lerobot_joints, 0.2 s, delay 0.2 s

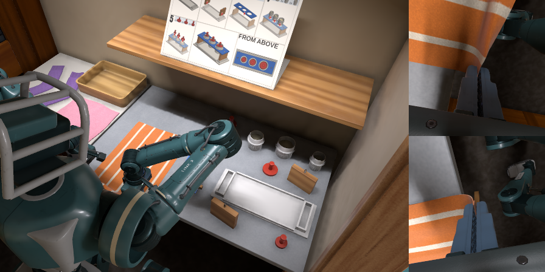R joints 106 22 -120 135 85 -63 23, 260 -73 32, -1 0 -100, -100 5 1, 2. L joints 108 42 -126 140 -98 65 2, 270 155 32, -2 1 -100, -100 6 2, 2. Torso joints 353. Base. Camera -224 -481 1012, 64 23 -73, 37 -93 3
{"right_j1.pos": 105.7, "right_j2.pos": 22.1, "right_j3.pos": -119.7, "right_j4.pos": 134.7, "right_j5.pos": 84.6, "right_j6.pos": -63.0, "right_j7.pos": 22.9, "right_grip.pos": 2, "left_j1.pos": 107.9, "left_j2.pos": 42.0, "left_j3.pos": -125.7, "left_j4.pos": 140.1, "left_j5.pos": -98.5, "left_j6.pos": 65.1, "left_j7.pos": 1.9, "left_grip.pos": 2, "t1.pos": 352.8, "forward.pos": 0.0, "left.pos": 0.0, "turn_left.pos": 0.0}

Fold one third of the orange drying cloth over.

{"right_j1.pos": 106.8, "right_j2.pos": 27.3, "right_j3.pos": -115.0, "right_j4.pos": 119.6, "right_j5.pos": 102.9, "right_j6.pos": -68.4, "right_j7.pos": -1.8, "right_grip.pos": 0, "left_j1.pos": 110.4, "left_j2.pos": 39.5, "left_j3.pos": -120.6, "left_j4.pos": 122.3, "left_j5.pos": -77.5, "left_j6.pos": 70.1, "left_j7.pos": -18.9, "left_grip.pos": 0, "t1.pos": 351.6, "forward.pos": -0.2, "left.pos": -0.1, "turn_left.pos": 0.0}
